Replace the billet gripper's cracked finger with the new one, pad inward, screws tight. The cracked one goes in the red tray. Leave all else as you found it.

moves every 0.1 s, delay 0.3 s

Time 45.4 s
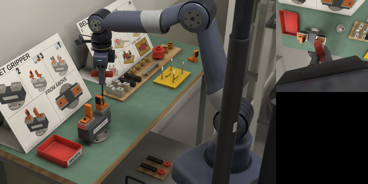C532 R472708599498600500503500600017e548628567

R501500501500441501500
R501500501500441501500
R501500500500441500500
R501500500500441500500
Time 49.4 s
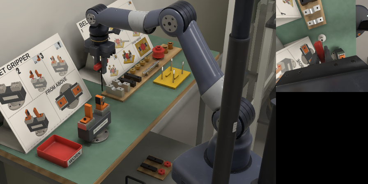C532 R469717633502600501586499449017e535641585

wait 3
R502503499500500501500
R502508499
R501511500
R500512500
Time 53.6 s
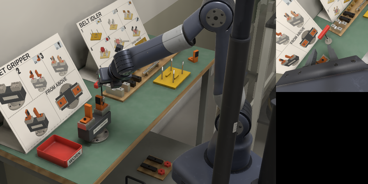C532 R474714607461569561588509547038e563623556

R504500482503483500500
R501499492501491500500
hold
R500500500500500500500
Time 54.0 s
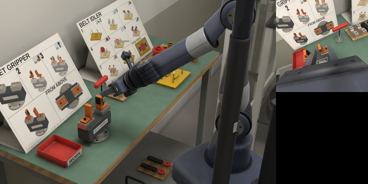C532 R476713591433561542554501584038e577621553

hold
hold
R501499501
hold
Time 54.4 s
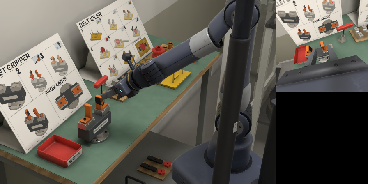C532 R476713590431561539550500587038e577621553

R499502502
R496506504
R491511506500501500500
R486517509
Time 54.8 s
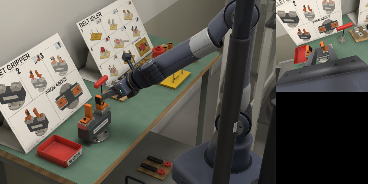C532 R476713590431561540550500587038e577621553

R484520511
R484518511
R485514509
R489510507
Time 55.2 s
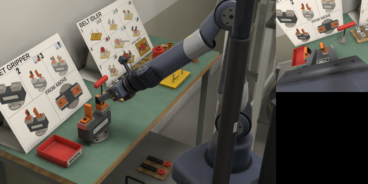C532 R471720593431561540551500586038e565622556

R494506505
hold
R500499501
hold
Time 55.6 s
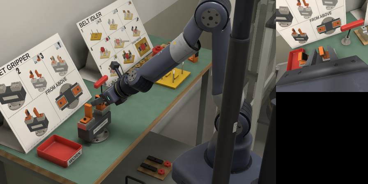C532 R465725596431561540551500586038e556625559

R501499500501500500462
hold
hold
hold
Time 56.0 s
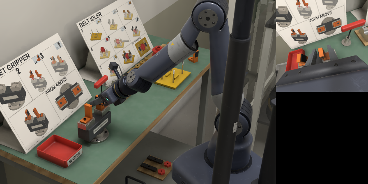C532 R465726597431560540551500586038e556625559

hold
hold
hold
hold
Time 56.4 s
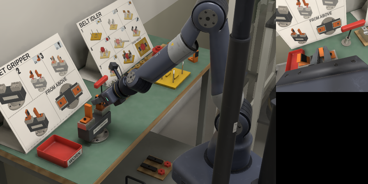C532 R465726597431560541551500586014e556625559

hold
hold
R501500501
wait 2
R500494502
R500487502500501501500
R500478502502503503500
R500472502504506505500
R500460502506511509500
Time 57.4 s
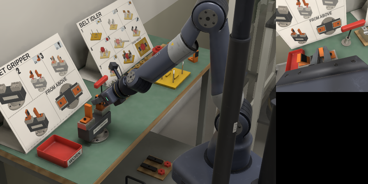C532 R465725597431560540551500586014e557624559

R498451501508516511500
R487458489507518509500
R474475475505518504500
R465491466503517500500
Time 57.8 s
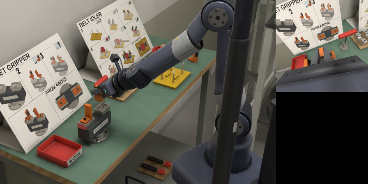C532 R464713598431553550559500581014e563623556

R462500462500517498500
R463504462497518497500
R464506462494519497500
R466513462492519497500
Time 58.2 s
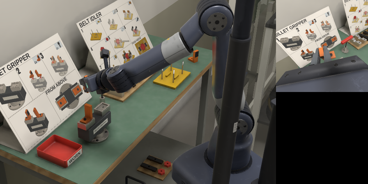C532 R455700588444543571578499562013e555625551

R469522464490518497500
R478536475492513498500
R487548485494508499500
R495549494
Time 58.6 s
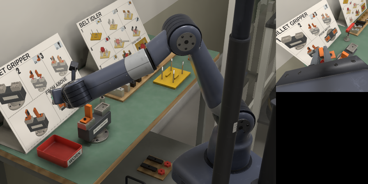C532 R439704571468552579593499538013e531637541

R499543499
R501532501499500500500
R501520501
R501509500
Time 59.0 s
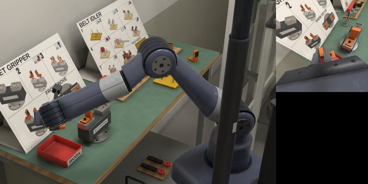C532 R432723563480560578597499525013e517650536

hold
hold
hold
hold
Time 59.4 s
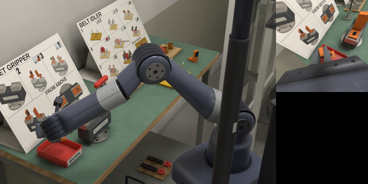C532 R432733563480560577597500525013e513654535

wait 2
R502506500
R502514500499500501500
R502523500
R502528500
R501525500
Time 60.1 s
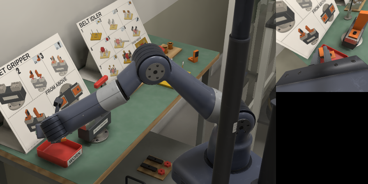C532 R432735563480560577597500525013e513655535

R501517500
R501511500
R501508500
R501504500
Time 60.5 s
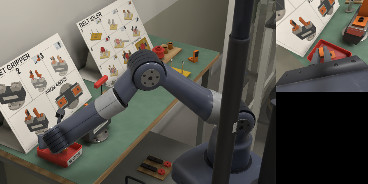C532 R432746563480561577597500525013e509660534

hold
hold
R501502500499500500521
hold
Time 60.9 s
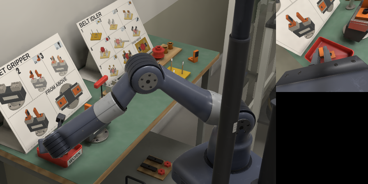C532 R432748563480560577597500525013e508661534

hold
hold
hold
hold
hold
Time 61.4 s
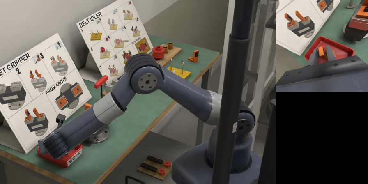C532 R432749563480561577597500525034e508661534

hold
R502493497
R504485492
R506472485
R509461482498502502500
R517453492492509507500
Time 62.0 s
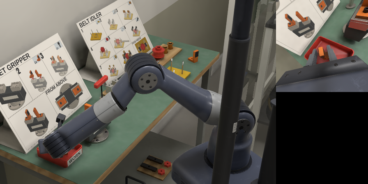C532 R432748562480561577597501525034e509661534

R524452508487516513500
R528453522483522517500
R531457528481525519516
R534466533481527519500
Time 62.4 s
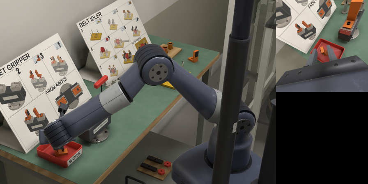C532 R436733557481564574598506520034e517651533

R537474536481529518500
R539484539482531515500
R542491541483533513500
R542497541485534512500
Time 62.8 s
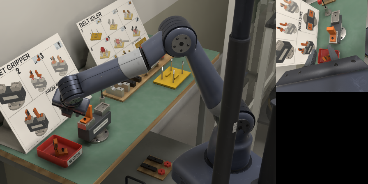C532 R449715568485578561592533480045e534635544

R541499540486534511500
R540500539487534511500
R539500539488535511500
R538500538489535511500
